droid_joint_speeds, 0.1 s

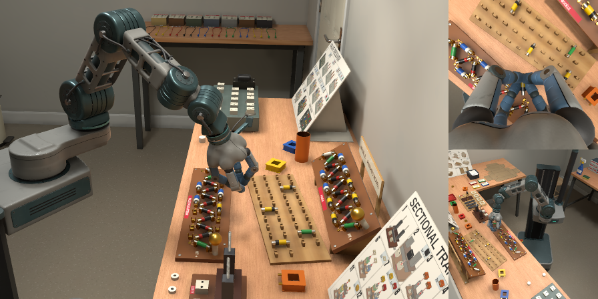R joints 4 87 31 97 -32 41 76, 362 -445 122, 40 -11 -91, -76 -60 -25, 8, tips 0 -10 152, 8 0 151, 0 17 156, -18 0 156. Torso joints 582. Base. Camera -587 -1161 794, 70 57 -44, 64 -77 1

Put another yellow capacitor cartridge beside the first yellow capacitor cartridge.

[0.06, 0.51, 0.01, 0.33, -0.42, 0.39, -1.73, 1.00, 0.000, 0.000, 0.000, 0.000, 0.000, 0.000, 0.000, 0.000, 0.000, 0.000, 0.000, 0.000, 0.000, 0.000, 0.000, 0.00]
